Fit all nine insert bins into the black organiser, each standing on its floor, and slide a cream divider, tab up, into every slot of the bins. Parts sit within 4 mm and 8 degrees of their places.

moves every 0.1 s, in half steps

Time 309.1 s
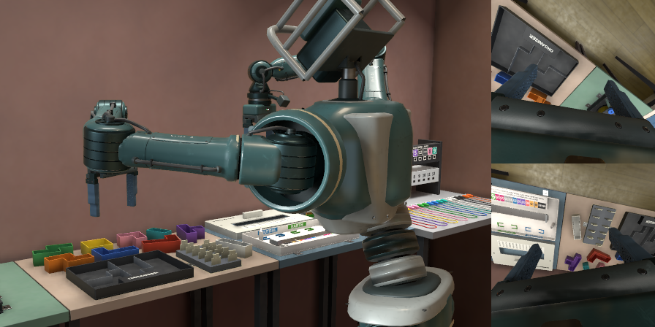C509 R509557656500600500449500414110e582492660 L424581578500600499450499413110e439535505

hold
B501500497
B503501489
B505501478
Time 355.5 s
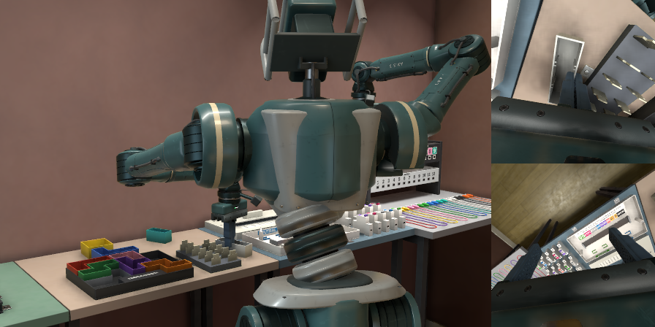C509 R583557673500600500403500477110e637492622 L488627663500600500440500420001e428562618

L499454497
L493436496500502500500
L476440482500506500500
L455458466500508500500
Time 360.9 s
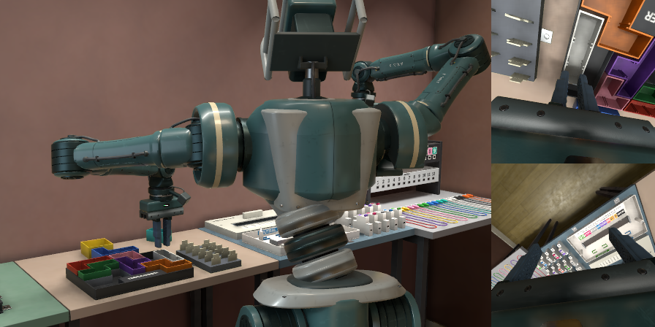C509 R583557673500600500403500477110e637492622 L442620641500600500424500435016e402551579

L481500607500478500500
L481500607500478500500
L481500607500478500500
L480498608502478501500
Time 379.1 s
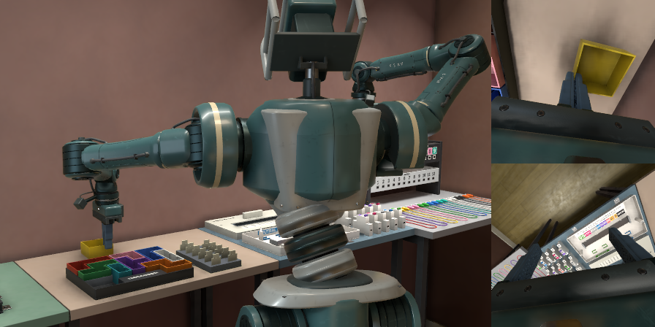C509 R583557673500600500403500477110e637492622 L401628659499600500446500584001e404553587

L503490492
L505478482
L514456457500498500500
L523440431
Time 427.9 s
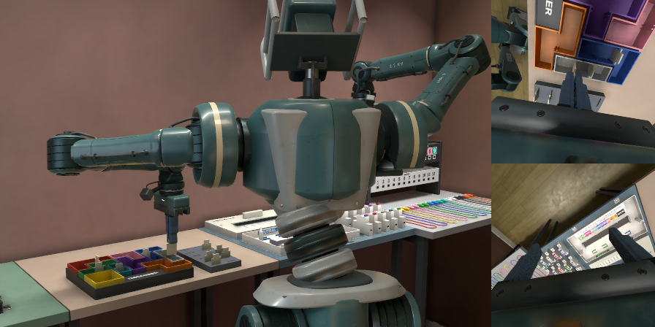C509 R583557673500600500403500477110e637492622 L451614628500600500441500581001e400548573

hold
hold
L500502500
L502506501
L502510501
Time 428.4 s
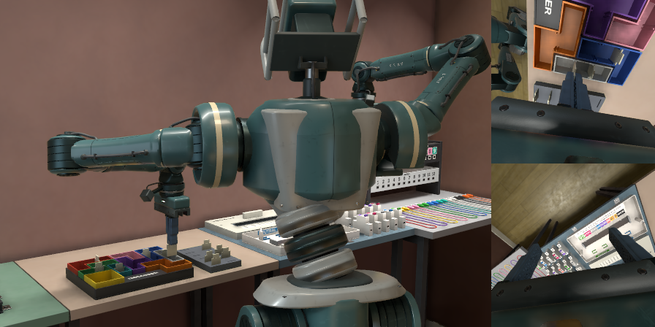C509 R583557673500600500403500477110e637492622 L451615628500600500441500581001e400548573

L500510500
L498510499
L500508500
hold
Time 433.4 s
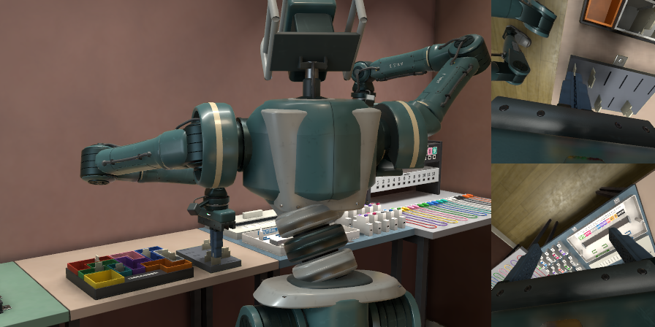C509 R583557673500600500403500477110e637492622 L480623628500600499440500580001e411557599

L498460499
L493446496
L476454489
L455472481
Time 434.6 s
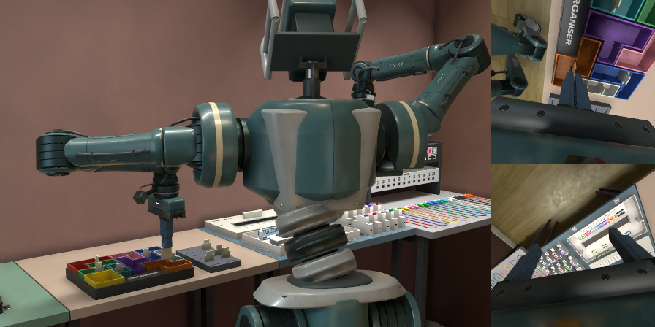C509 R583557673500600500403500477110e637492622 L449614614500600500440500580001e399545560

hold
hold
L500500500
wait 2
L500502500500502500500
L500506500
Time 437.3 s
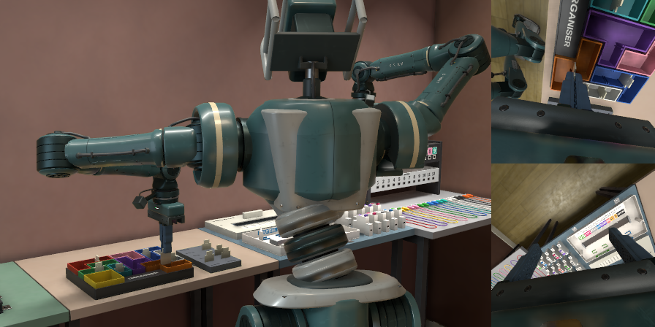C509 R583557673500600500403500477110e637492622 L449617615500600500441500581001e399546560

L500506500
hold
hold
hold
L500514500
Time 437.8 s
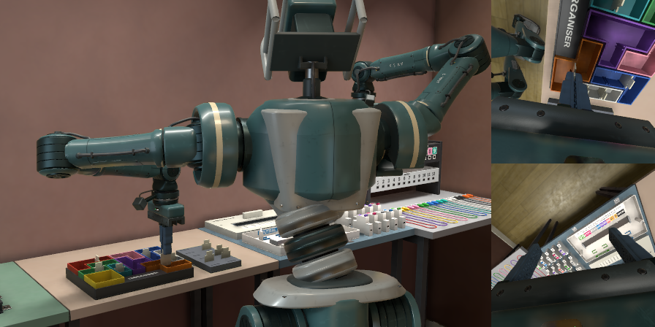C509 R583557673500600500403500477110e637492622 L449617614500600500441501581001e399547560

L500528500
L500532500
L500528500
L500518500
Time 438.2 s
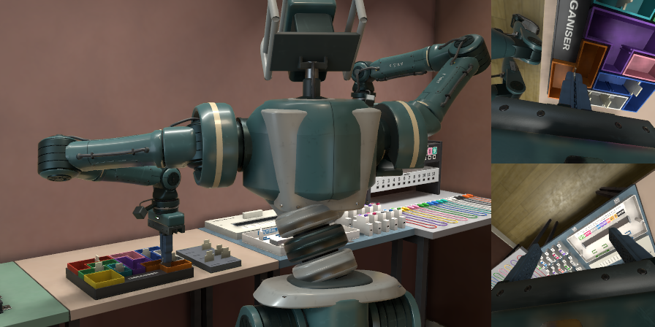C509 R583557673500600500403500477110e637492622 L449623614500600500441501581001e399548562

L498510499
L500504500
L500502500
hold
hold
L500500500
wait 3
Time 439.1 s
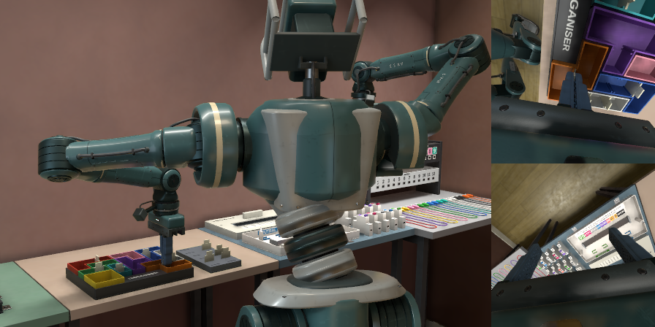C509 R583557673500600500403500477110e637492622 L449624614500600500441500581001e399549562

L500500500500500500515
hold
hold
hold
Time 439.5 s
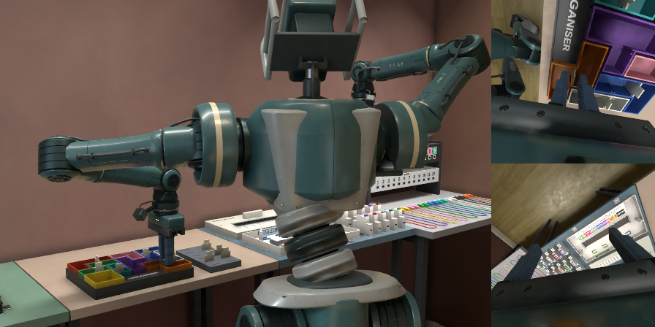C509 R583557673500600500403500477110e637492622 L449624614500600500441501581016e399549562

hold
L500492500
L500482500
L500472500
L502466501
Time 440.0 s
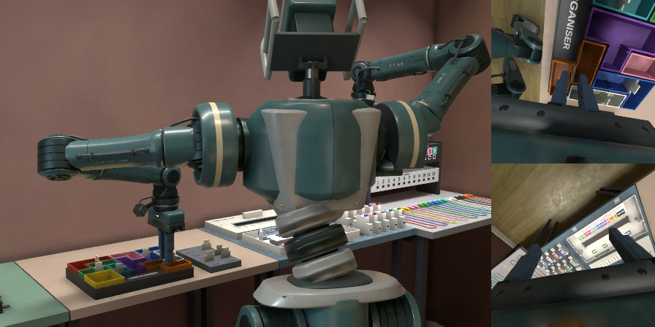C509 R583557673500600500403500477110e637492622 L449620614500600500441500581016e399548561

L511474509
L526488519
L547498535
L563500550
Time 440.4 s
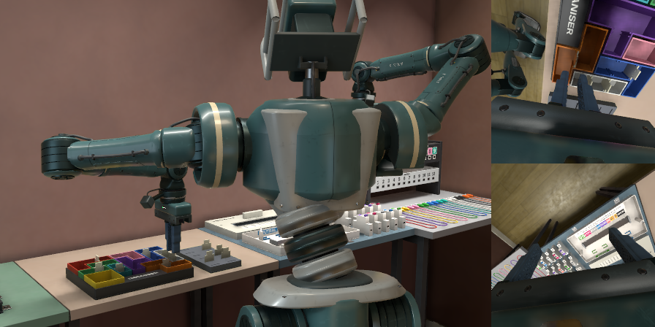C509 R583557673500600500403500477110e637492622 L454617619500600500441500581016e400549569

L573500559
L578500560
L567500551e535514594
L554500542
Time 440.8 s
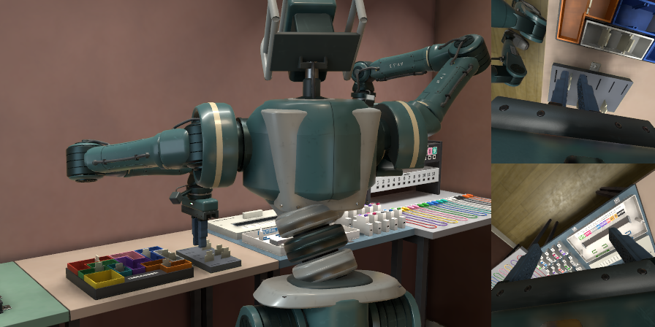C509 R583557673500600500403500477110e637492622 L470617631500600499441500581016e406554592

L533504526
L516506513
L505506503
hold
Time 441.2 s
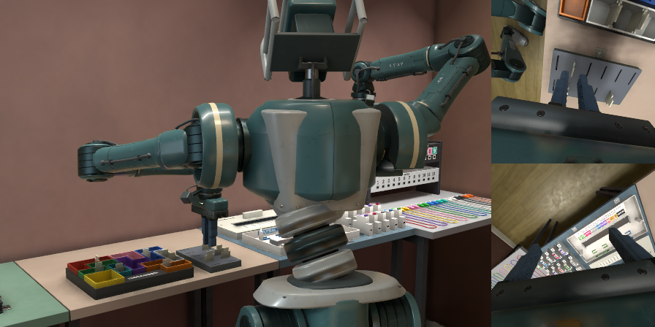C509 R583557673500600500403500477110e637492622 L475618634500600500441500581016e410556598

hold
L498514499500498500500
L500528500
L500530500
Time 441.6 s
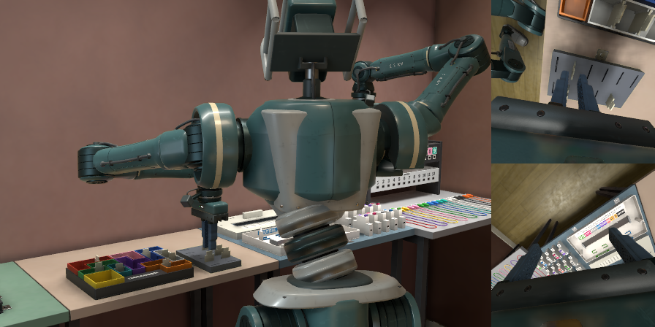C509 R583557673500600500403500477110e637492622 L475621634500600499440500580016e410557597

L500526500
L500516500
hold
L499500502
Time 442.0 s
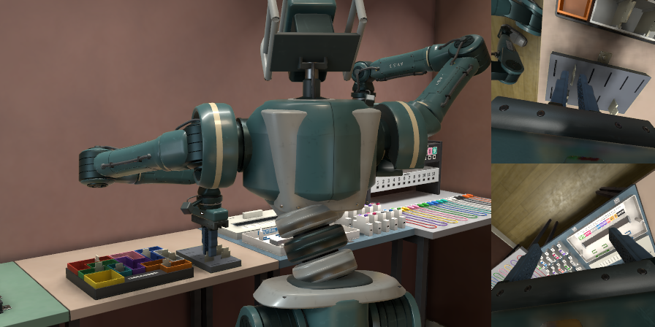C509 R583557673500600500403500477110e637492622 L475625634500600500440500580016e410559597

L499500502500500500484
L500500500
hold
hold
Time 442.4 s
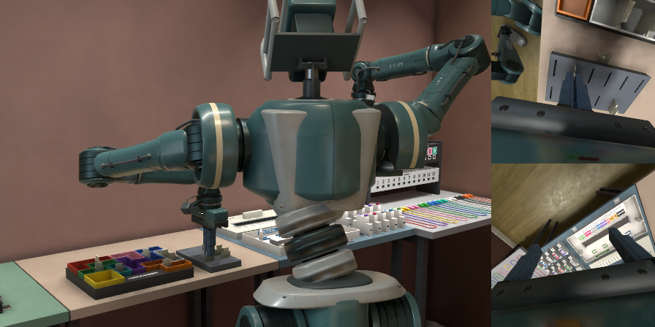C509 R583557673500600500403500477110e637492622 L475625634500600500440500580002e410559597

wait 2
L500498500
L500490500
L500478500
L498456499
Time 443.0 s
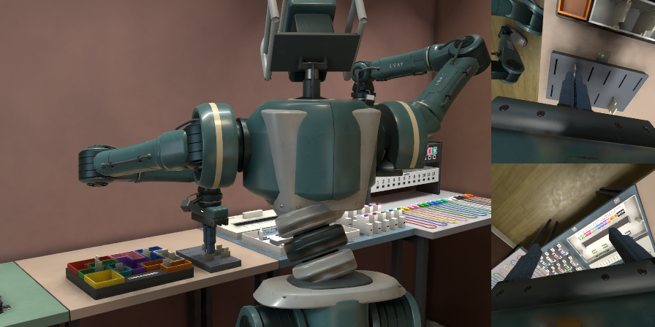C509 R583557673500600500403500477110e637492622 L475622634500600500440500580001e410558597

L494438498
L478442498
L457460493
L430480490
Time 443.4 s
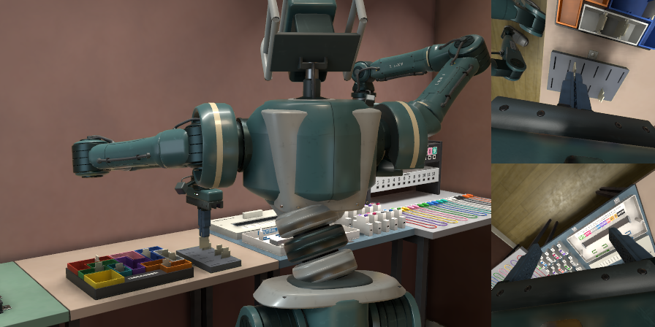C509 R583557673500600500403500477110e637492622 L470611634500600500440500580001e407552593

L408492488
L398500484e472476411
L398502484
L409500489
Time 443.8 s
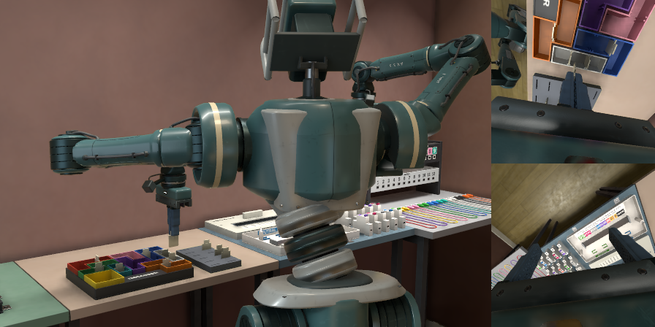C509 R583557673500600500403500477110e637492622 L449610631500600500440500580001e400547574

L427502488
L452508493
L478514498
L493518500
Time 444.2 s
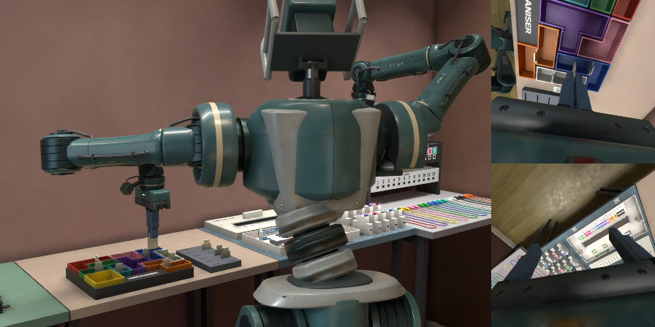C509 R583557673500600500403500477110e637492622 L438612630500600500440500580001e399546566

L498520499
L500514500
L500506500
hold
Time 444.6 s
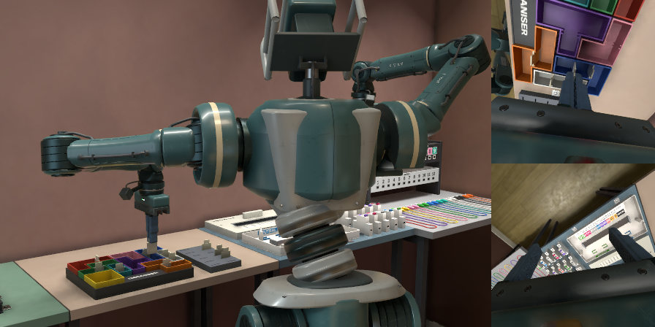C509 R583557673500600500403500477110e637492622 L437615630500600500440500580001e399547566

hold
L500502500
L502506501
L502508501
L500510500
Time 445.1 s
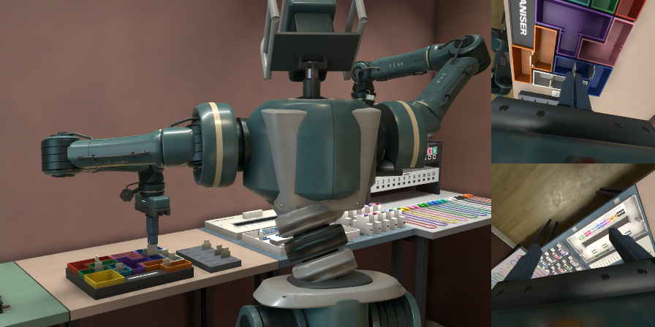C509 R583557673500600500403500477110e637492622 L438615630500600500440500580001e399547567

L500510500
L500508500
L500506500
hold
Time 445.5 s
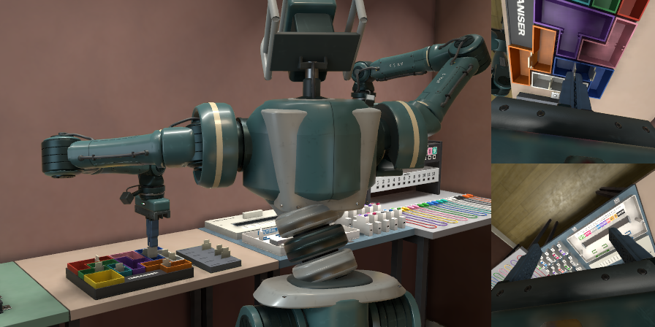C509 R583557673500600500403500477110e637492622 L438617630500600500440500580001e399548567

hold
hold
L500514500
L500530500
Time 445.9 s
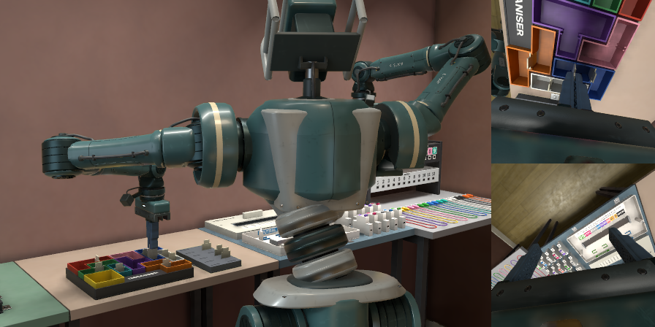C509 R583557673500600500403500477110e637492622 L438619630500600500440500580001e399548567

L500534500
L500530500
L500520500
L500510500
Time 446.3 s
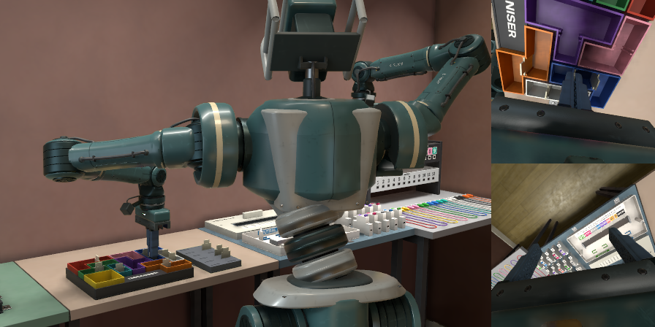C509 R583557673500600500403500477110e637492622 L438624630500600500440500580001e400550568

L500504500
L500502500
hold
hold
L500500500
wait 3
L500500500500500500515
L500498500
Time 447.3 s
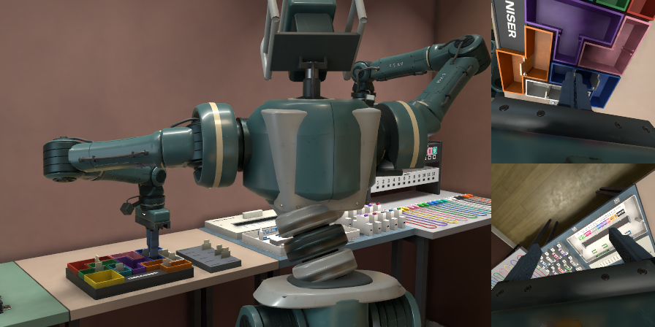C509 R583557673500600500403500477110e637492622 L438624630500600500440500580006e400550568

L500490500
L500480500
L502470501
L507466507
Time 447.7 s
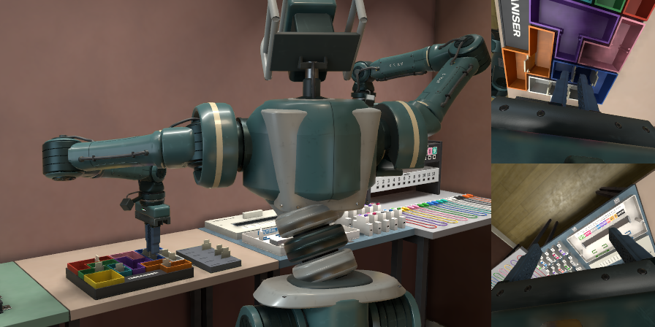C509 R583557673500600500403500477110e637492622 L438620630500600499440500580016e399549567

L522476521
L537492536
L552498553
L565500566
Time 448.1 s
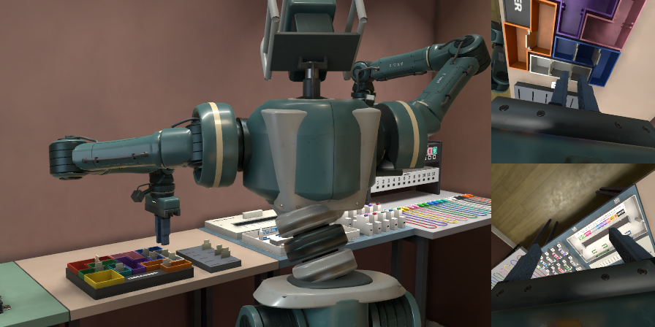C509 R583557673500600500403500477110e637492622 L445617637500600499440500580016e401551577

L571500570
L570500569e536510592
L570500569
L569500566
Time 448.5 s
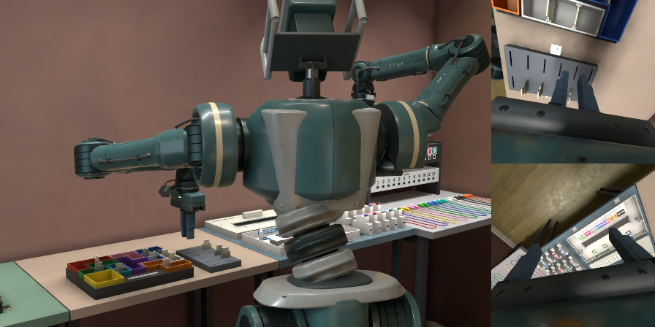C509 R583557673500600500403500477110e637492622 L459617650499600499440500580016e410554598

L557500556
L544500543
L526504526
L511506512
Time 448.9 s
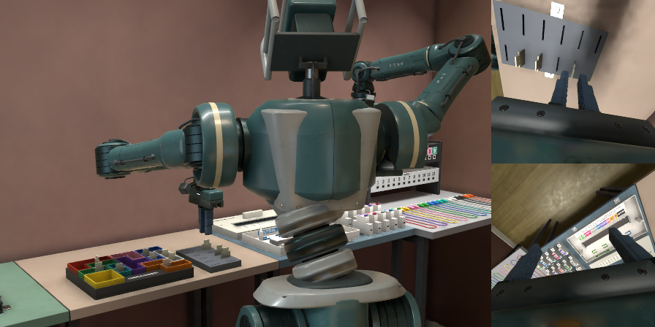C509 R583557673500600500403500477110e637492622 L471617662499600499440500580016e418556609

hold
L500502500
hold
hold
L500514500
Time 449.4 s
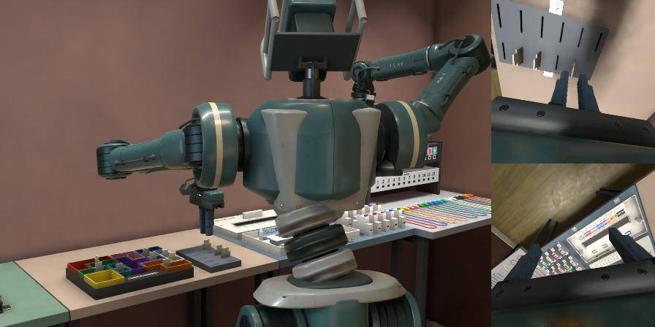C509 R583557673500600500403500477110e637492622 L471618662499600500440500580016e418556610

L500528500
L500532500
L500526500
L501516498
